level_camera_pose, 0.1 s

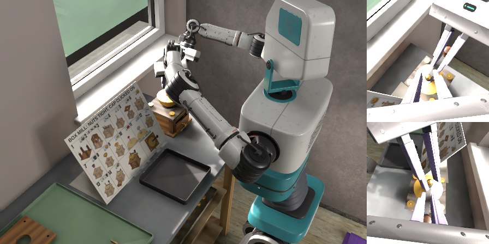R -37 1014 1453, -32 82 -48, -83 0 56, 15. L -62 994 1417, -10 88 47, 98 0 20, 32. Base. Camera 1215, 0 65 76, 100 0 0
R491753613468582452417500556015 L484749604490588547598500520032 B500500500

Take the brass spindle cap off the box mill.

R491753613468582452417500556000 L484749604490588547598500520000
